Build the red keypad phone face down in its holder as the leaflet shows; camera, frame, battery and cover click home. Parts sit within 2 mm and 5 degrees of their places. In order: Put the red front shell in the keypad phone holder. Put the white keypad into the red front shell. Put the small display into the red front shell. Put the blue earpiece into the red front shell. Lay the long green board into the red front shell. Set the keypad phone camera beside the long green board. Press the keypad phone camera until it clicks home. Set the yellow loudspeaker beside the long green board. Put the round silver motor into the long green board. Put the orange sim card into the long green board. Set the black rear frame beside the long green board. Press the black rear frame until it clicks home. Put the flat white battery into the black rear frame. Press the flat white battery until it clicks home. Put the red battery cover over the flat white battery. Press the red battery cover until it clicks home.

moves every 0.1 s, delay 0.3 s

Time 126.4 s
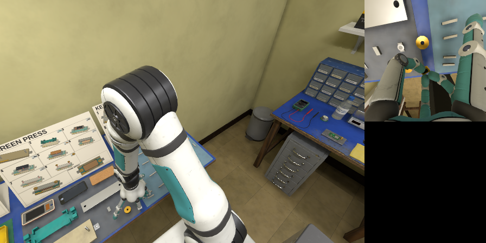C543 R452703341495600503590505457012t500486633i607465635m508512633r492512633l398467638e487547314

R525488539500510499500
R528491546500511499500
R530494548500512498500
R530497549500512498500
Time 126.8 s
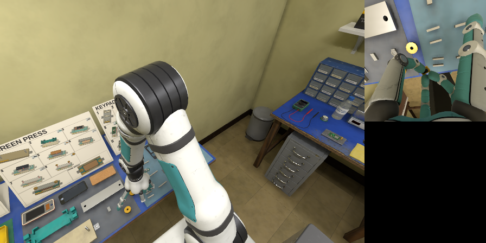C543 R458699350496600502587504450012t500486633i607465635m508512633r492512633l398467638e491545316

R531500549500512498500
R531503548500511498500
R529506547501511498500
R525509541501510498500
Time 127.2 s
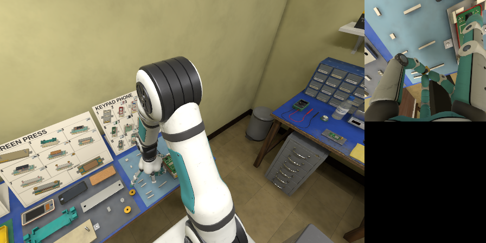C543 R470697371498600501576502436012t500486633i607465635m508512633r492511633l398467638e498546324

R521511532501508498500
R514510520501506499500
R507508510501504499500
R503507504
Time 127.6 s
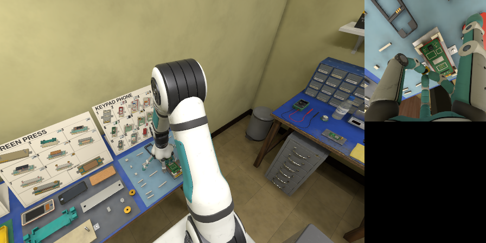C543 R481700389501600501566500424012t500486633i607465635m508512633r492511633l398467638e502552335

R501506501
R500504499
R500503499
hold
